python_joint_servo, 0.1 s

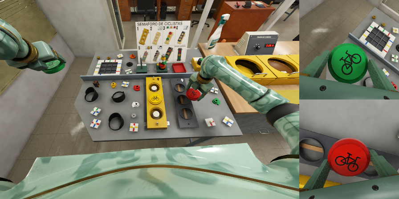R joints 43 48 -47 103 101 -120 -37, 438 -289 102, 1 1 -100, -88 -47 -1, 83. L joints 72 71 -59 125 88 -112 -71, 479 384 318, 58 28 -77, 43 -90 0, 81. Torso joints 427. Base. Camera 108 -4 589, 53 -3 -85, -6 -100 0
right.servo_j([0.753, 0.831, -0.817, 1.794, 1.759, -2.098, -0.642])
right.gripper.move(0.083)
left.servo_j([1.252, 1.248, -1.026, 2.184, 1.539, -1.952, -1.239])
left.gripper.move(0.081)
torso.move(0.427)
base.move(0.000, 0.000, 0.000)

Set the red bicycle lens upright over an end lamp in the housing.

right.servo_j([0.794, 0.737, -0.835, 1.738, 1.747, -2.142, -0.903])
right.gripper.move(0.073)
left.servo_j([1.250, 1.248, -1.026, 2.184, 1.536, -1.949, -1.240])
left.gripper.move(0.072)
